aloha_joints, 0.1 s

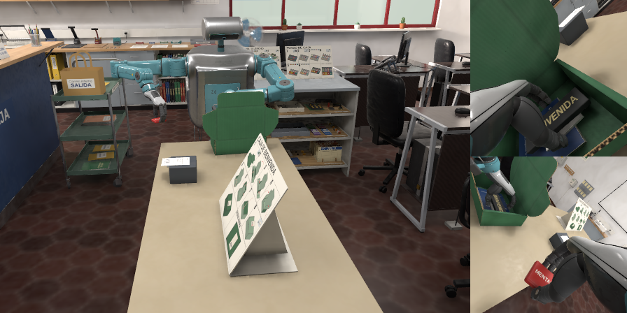R joints 96 92 -83 128 87 -55 7, 432 -339 163, 0 0 -100, 87 50 0, 40, tips 15 8 124, 21 63 126, 4 63 126. L joints 86 15 -99 114 34 -94 103, 458 1 37, 2 0 -100, -100 -3 -2, 69, tips 15 -3 124, 21 -87 125, 4 -86 125. Torso joints 231. Base. Camera 2245 -262 715, -91 14 -39, 16 99 0
[1.497, 0.255, -1.725, 1.987, 0.592, -1.637, 1.803, 0.72, 0.015, -0.003, 0.124, 0.021, -0.087, 0.125, 0.004, -0.086, 0.125, 1.672, 1.610, -1.445, 2.233, 1.518, -0.952, 0.122, 0.42, 0.015, 0.008, 0.124, 0.021, 0.063, 0.126, 0.004, 0.063, 0.126, 0.231, 0.000, 0.000, 0.000]

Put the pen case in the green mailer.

[1.498, 0.255, -1.723, 1.989, 0.594, -1.638, 1.802, 0.69, 0.015, -0.006, 0.124, 0.021, -0.088, 0.125, 0.004, -0.087, 0.125, 1.673, 1.610, -1.445, 2.233, 1.518, -0.952, 0.122, 0.27, 0.016, 0.022, 0.123, 0.021, 0.055, 0.123, 0.004, 0.059, 0.124, 0.231, 0.000, 0.000, 0.000]
